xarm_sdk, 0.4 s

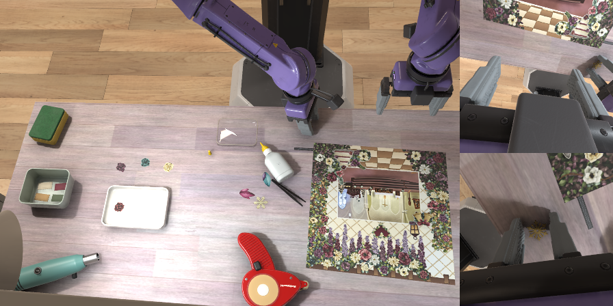R 494 42 15, 7 23 -97, 96 -29 0, 36. L 542 226 178, 0 0 -100, 0 -100 0, 94. Camera 1042 -17 993, -42 -12 -90, -8 99 -10
right.set_servo_cartesian([494.5, 41.6, 15.0, 180.0, -13.8, 73.1])
right.set_gripper_position(325)
left.set_servo_cartesian([541.6, 225.9, 178.0, -180.0, 0.0, 0.0])
left.set_gripper_position(850)

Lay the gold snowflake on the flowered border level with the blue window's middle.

right.set_servo_cartesian([494.5, 41.8, 13.9, 180.0, -13.8, 73.0])
right.set_gripper_position(271)
left.set_servo_cartesian([541.7, 226.0, 178.0, -180.0, 0.0, 0.0])
